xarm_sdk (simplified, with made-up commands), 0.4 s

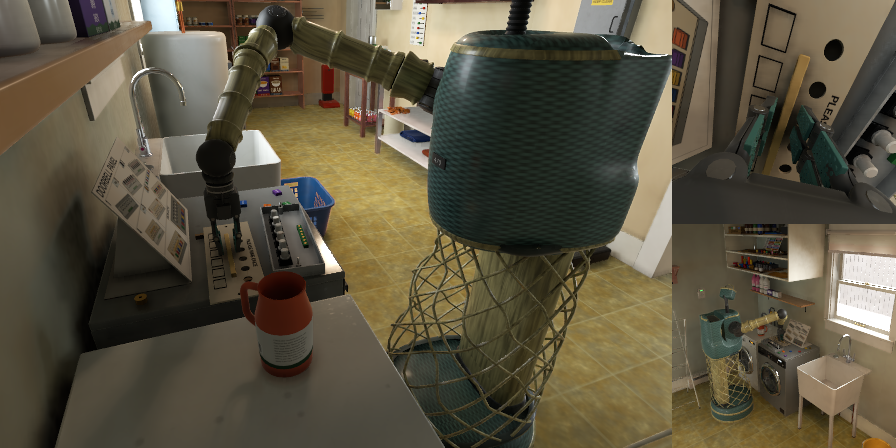R 724 -107 42, 0 -1 -100, -100 -3 0, 29. Base. Camera 718 813 573, -26 -84 -47, -96 29 1
arm.set_servo_cartesian([723.6, -107.4, 42.2, 179.9, -0.5, -88.3])
arm.set_gripper_position(223)
base.move(0.0, 0.0, 0.0)

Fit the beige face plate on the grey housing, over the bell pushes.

arm.set_servo_cartesian([723.2, -107.4, 41.2, 180.3, -0.1, -88.3])
arm.set_gripper_position(3)
